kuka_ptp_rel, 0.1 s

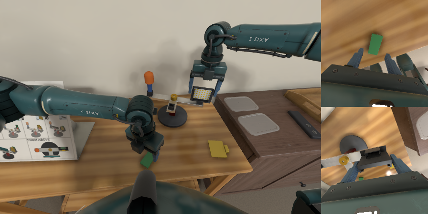R joints 111 40 -110 87 -74 85 63, 515 -222 181, -1 -1 -100, -33 -94 1, 89. L joints 88 20 -99 116 -95 82 60, 331 19 64, -1 0 -100, -60 -80 0, 63. Torso joints 354. Base. Head -6 43. Camera 111 -8 487, 73 -7 -68, -10 -100 0

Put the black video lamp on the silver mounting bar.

R: GRIP(97.8)
L: PTP_REL {A1 -1.06, A2 -0.38, A3 -1.05, A4 -0.70, A5 -1.38, A6 -0.62, A7 -0.26}
